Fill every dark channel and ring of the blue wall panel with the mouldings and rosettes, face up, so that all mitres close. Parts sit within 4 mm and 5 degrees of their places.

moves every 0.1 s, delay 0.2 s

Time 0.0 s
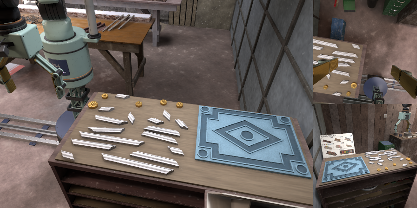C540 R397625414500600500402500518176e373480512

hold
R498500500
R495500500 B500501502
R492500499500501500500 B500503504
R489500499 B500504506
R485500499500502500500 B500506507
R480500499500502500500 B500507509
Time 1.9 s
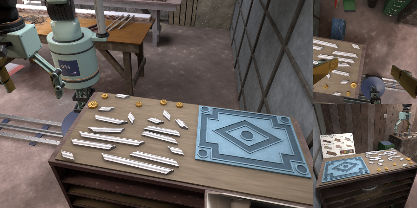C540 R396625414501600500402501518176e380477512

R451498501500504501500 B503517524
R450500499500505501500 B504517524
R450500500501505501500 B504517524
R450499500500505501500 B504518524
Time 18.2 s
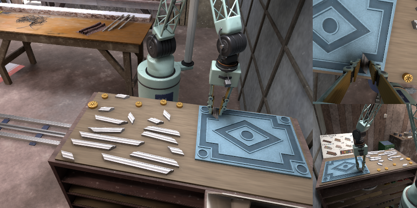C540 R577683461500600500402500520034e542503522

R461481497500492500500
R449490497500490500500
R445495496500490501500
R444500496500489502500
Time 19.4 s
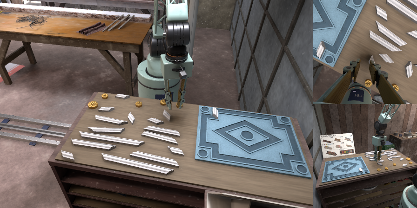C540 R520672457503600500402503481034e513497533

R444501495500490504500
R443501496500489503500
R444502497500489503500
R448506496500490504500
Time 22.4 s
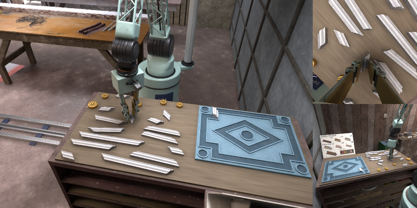C540 R474687455500600500413500451024e493503516

R502482500
R507474500500499500500
R522471500500494500500
R537475500501490500500
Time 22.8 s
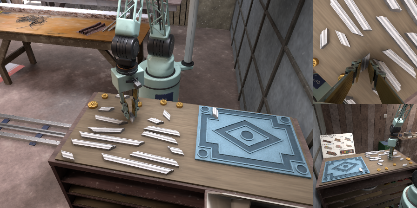C540 R474683454500600500413500451024e494502520

R550483501501487500500
R555492501501486499500
R557498501500485497500
R557500501500485496500
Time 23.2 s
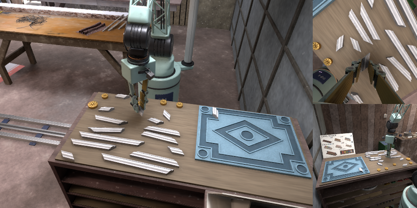C540 R487673455498600500419498441024e503498529

R557501502500485496500
R557501502501485497500
R557501502501484497500
R557501501501484497500
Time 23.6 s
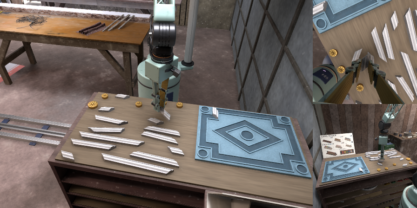C540 R510672455497600500433498426024e512497531

R557501501501485496500
R557501501501485496500
R557501502500485497500
R557501502500485497500
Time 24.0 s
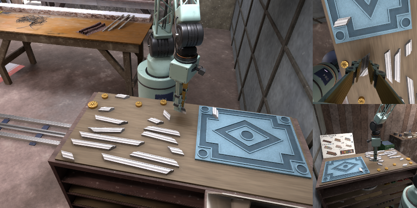C540 R534672455497600500451499413024e521498530

R554504501501486497500
R548507501501487497500
R535513500501491497500
R522516501500494497500
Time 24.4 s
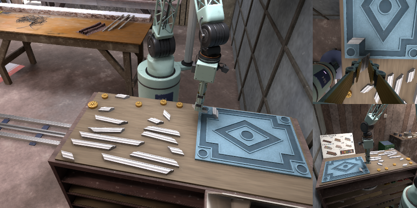C540 R557672455497600499471499404024e530499529

R510515499
R503509500
hold
hold
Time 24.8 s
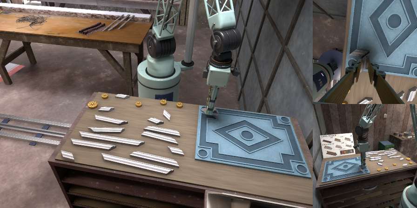C540 R567678455499600500480500402024e536502523

hold
R500501500
R500503500
R500505500
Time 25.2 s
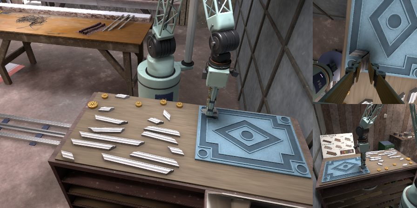C540 R567678455500600500480500402024e536502523

R500506500
R501506500
R501505501
R501505501
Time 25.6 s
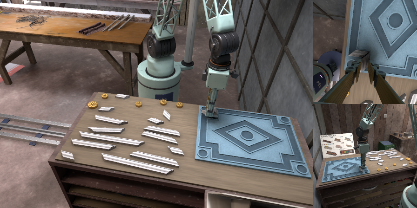C540 R567680455500600500480500402024e537503521

R500505501
R500506500
R500505500
R500504499
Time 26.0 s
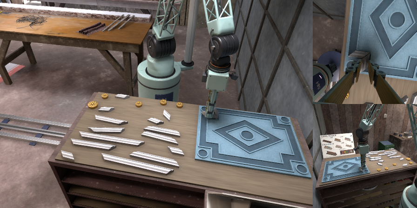C540 R567683456500600500480500402024e538504519

hold
hold
R500501500500500500510
hold
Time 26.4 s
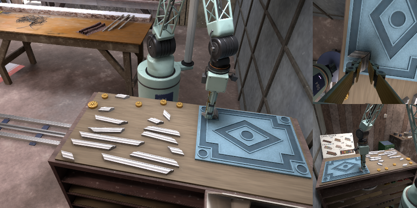C540 R567684456500600500480500402024e538504518

hold
hold
R500498500
R500494500
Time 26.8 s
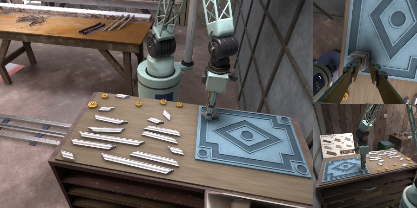C540 R567684456500600500480500402034e538504518

R498487500
R495478498
R484474495
R469478489
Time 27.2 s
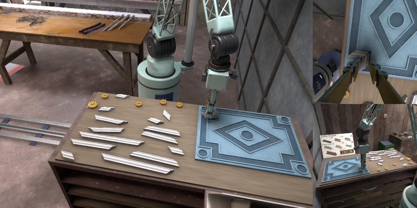C540 R567679455500600500480500402034e536502523

R455486484
R449493482
R447498482
R446500481
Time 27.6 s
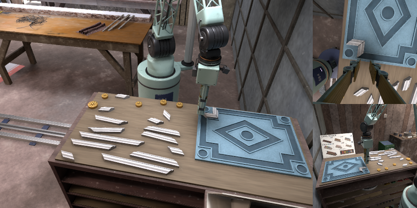C540 R553672451501600500480500402034e529500526

R446501481
R446501482
R446501482
R446501482
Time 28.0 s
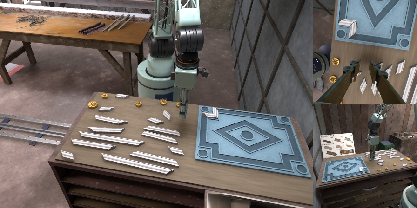C540 R529672443502600501480501402034e518501522

R446501482
R446501482499499503500
R446500481
R446501481
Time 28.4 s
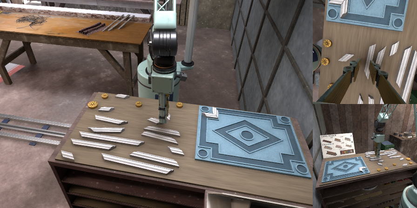C540 R509672436502600501480501402034e511502518

R446501481
R447501482
R446501481
R447501482
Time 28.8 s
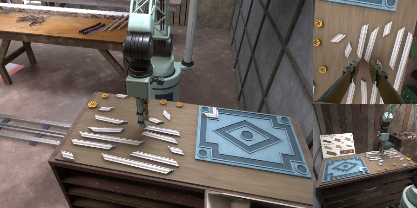C540 R485672428502600500481501402034e499505511

R447501482
R447501481
R446501481
R446501481
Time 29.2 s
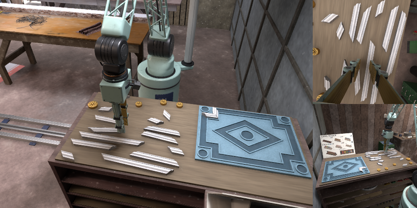C540 R466672422502600500481501402034e492508506

R448504482
R452510483
R463516487
R477520492
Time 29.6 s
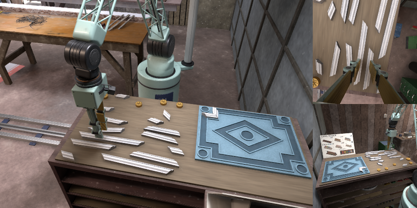C540 R444673415502600500481501402034e480513500

R489519497
R496513498
R499506499
hold
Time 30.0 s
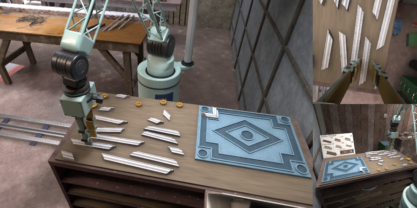C540 R435680412501600500481500402034e473519493

hold
R501500500
hold
R500503500
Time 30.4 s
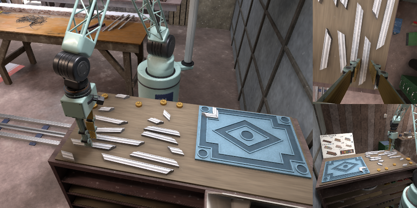C540 R435681412500600500481500402034e473519493

R500508500
R500512499
R500513500
R500510500
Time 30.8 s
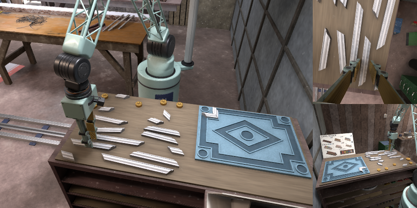C540 R435683411500600500481500402034e473520491

R500507500
hold
R500502500
hold
